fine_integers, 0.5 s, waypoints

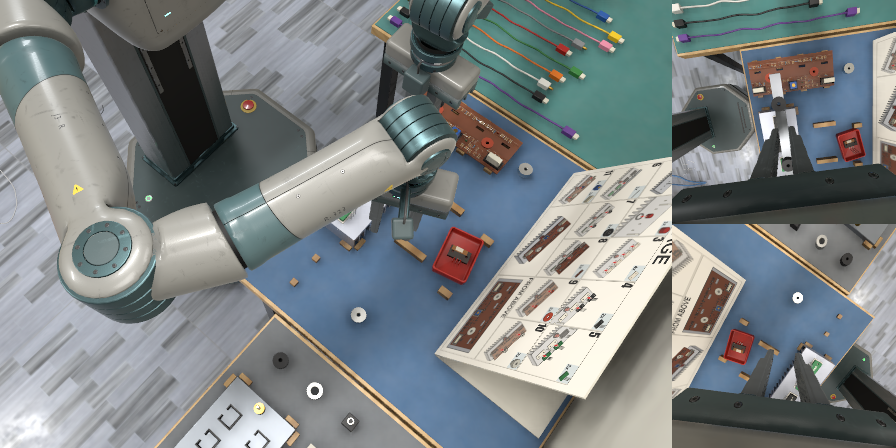R 614 -91 118, -1 0 -100, -91 -41 1, 38. L 533 80 123, 0 1 -100, 100 1 0, 18. Base. Camera 767 -409 920, -25 31 -92, 76 65 0
61394,-9131,11811,26379,-17024,-186,3768,53267,7979,12284,-22093,-22262,-109,1752,0,0,0

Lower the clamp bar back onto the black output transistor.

64945,-13749,11727,27555,-15101,-88,3768,52071,-500,10484,-22127,-22273,-77,1500,-19,24,-2
